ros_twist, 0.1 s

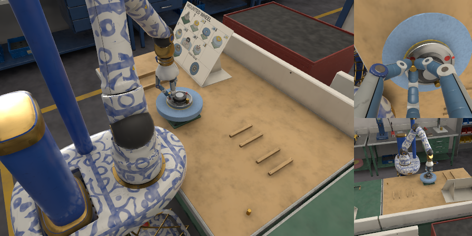R 326 267 118, 6 -2 -100, 80 -60 6, 6, tips 0 -11 146, 10 5 146, -10 6 146. Base. Camera -72 -432 759, 38 61 -70, 85 -53 0

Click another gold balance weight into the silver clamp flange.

twist: {linear: {x: -0.002, y: 0.000, z: -0.019}, angular: {x: 0.00, y: 0.00, z: 0.00}}
gripper: {position: 0.011}
thumb: {thumb_x: 0.000, thumb_y: 0.000, thumb_z: 0.000}
index: {index_x: 0.000, index_y: 0.000, index_z: 0.000}
middle: {middle_x: 0.000, middle_y: 0.000, middle_z: 0.000}
cmd_vel: {linear: {x: 0.000, y: 0.000}, angular: {z: 0.00}}
